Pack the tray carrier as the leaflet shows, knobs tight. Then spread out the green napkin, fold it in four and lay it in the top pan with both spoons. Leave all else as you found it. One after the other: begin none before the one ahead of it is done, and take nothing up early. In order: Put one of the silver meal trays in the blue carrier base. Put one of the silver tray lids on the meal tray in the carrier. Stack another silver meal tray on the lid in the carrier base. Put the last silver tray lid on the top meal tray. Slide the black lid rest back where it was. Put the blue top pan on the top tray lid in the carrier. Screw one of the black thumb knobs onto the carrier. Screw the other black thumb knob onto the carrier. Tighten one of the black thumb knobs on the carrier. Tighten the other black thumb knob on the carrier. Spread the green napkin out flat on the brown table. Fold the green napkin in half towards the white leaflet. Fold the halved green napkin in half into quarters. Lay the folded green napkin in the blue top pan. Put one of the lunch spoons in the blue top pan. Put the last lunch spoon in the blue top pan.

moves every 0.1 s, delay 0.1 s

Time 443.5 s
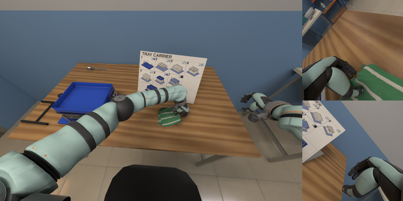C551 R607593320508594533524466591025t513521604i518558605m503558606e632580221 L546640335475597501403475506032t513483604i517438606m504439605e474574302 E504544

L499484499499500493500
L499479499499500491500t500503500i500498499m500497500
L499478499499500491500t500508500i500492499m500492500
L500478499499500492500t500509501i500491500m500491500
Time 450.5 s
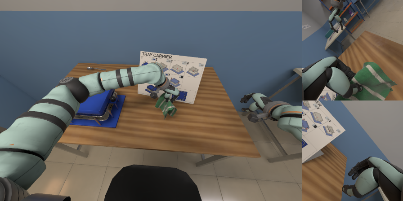C551 R607593320508594533524466591025t513521604i518558605m503558606e633580221 L525601334500600500400500496001t512478604i517465603m504464604e431558311 E504544

L471467500
L470467500
L471467500
L472469500
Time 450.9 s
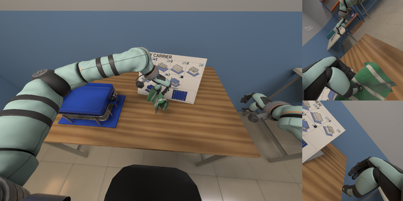C551 R607593320508594533524466591025t513521604i518558605m503558606e633580221 L512587334500600500400500496001t512478604i517465603m504464604e420550309 E504544

L476474500
L484482500
L491489500
hold
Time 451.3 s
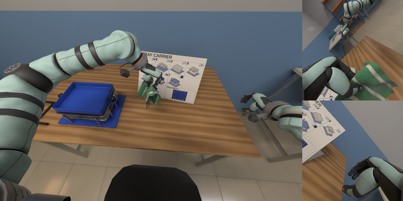C551 R607593320508594533524466591025t513521604i518558605m503558606e633580221 L504578335500600500400500496001t512478604i517465603m504464604e415545307 E504544

L499498499
hold
hold
hold
